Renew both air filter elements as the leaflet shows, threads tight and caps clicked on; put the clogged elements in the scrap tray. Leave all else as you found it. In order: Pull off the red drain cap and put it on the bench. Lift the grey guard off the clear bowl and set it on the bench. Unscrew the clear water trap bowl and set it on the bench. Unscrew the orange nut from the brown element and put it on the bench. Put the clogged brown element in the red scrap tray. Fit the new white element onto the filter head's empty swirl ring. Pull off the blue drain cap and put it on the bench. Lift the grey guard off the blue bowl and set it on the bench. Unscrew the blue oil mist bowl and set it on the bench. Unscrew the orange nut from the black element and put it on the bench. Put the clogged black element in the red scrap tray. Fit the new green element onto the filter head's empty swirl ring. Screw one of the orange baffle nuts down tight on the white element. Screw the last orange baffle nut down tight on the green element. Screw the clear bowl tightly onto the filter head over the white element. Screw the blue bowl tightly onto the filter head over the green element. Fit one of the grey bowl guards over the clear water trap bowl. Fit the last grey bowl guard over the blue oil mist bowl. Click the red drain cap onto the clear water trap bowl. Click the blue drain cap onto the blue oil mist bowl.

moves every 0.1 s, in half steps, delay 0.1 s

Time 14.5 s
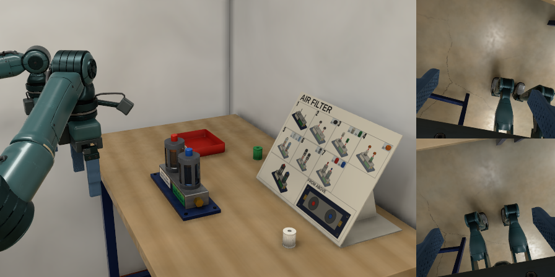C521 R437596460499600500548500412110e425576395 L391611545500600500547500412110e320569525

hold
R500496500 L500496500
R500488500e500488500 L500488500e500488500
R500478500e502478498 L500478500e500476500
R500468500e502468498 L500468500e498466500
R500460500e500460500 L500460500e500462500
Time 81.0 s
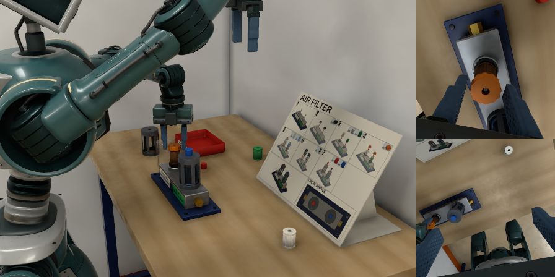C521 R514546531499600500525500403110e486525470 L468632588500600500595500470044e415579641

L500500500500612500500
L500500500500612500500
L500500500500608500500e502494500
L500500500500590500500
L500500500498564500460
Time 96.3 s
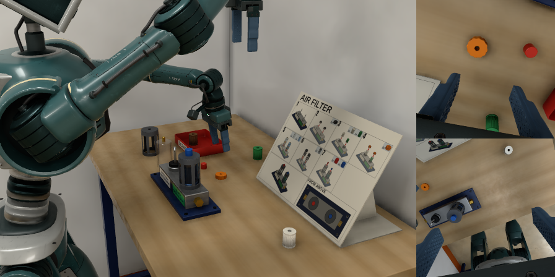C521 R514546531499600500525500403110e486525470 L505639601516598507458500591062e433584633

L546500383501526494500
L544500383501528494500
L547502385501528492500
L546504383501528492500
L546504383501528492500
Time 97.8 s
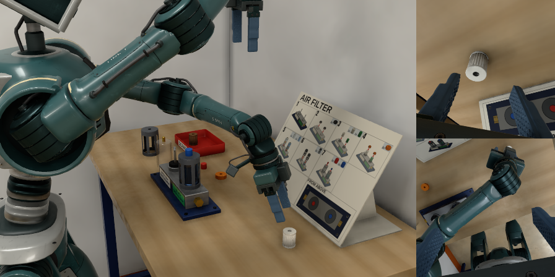C521 R514546530500600500525500403110e486525470 L541645507534593486537501593062e471589569

L506510487497512496500
hold
hold
L502502500500500498486
L504514501
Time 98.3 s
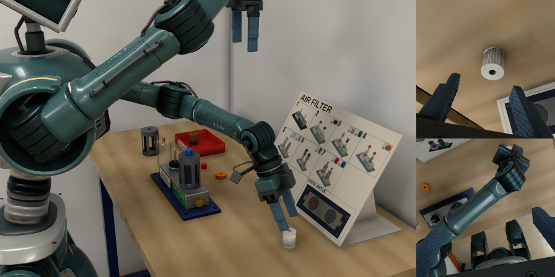C521 R514546531500600500525500403110e486525470 L542646505534592483542501591062e471589568

L507530505
L509542505
L506548503
L502540502
L500524502
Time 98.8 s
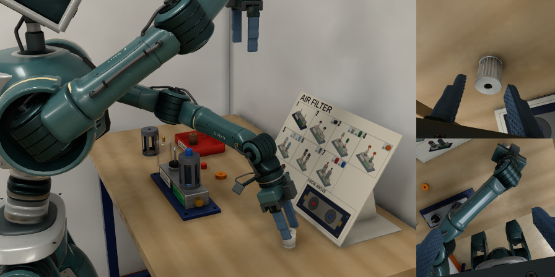C521 R514546530499600500525500403110e486525470 L544657506535592483542501591048e469594565

L500512500
hold
hold
L500498500500500500460
L500498500500500500460
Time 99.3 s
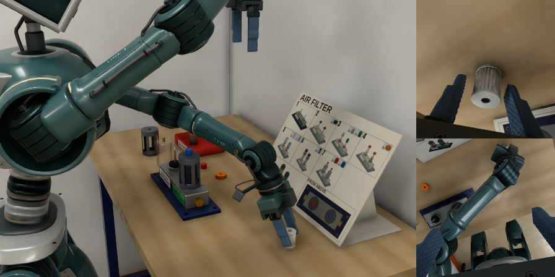C521 R514546531499600500525500403110e486525470 L544658506535592483542501591045e469595565

L500500500500500500460
L500500500500500500463
hold
hold
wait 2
L498484500500512500500
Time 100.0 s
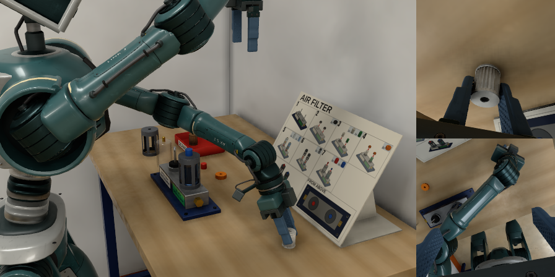C521 R514546531499600500525500403110e486525470 L544658506535592483542501591030e469594565

L493464507500526500500
L476442530500538500500
L455432553500546500500
L441430571498550500500
L430438580500550502500
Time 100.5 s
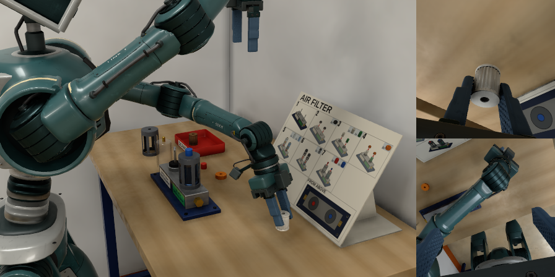C521 R514546531499600500525500403110e486525470 L535643516528592471572500570030e468590586

L425444587500552502500
L425450589500552502500
L424452591500552502500
L422456593500552502500
L420460596500552502500
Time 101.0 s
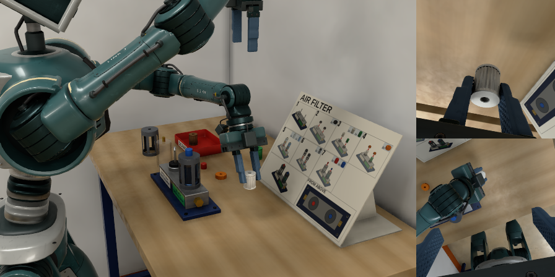C521 R514546531499600500525500403110e486525470 L514629541511592462596500528030e455585615

L420462596500552502500
L420466596500552502500
L420470596500550502500
L419474600500550502500
L417480600500552502500
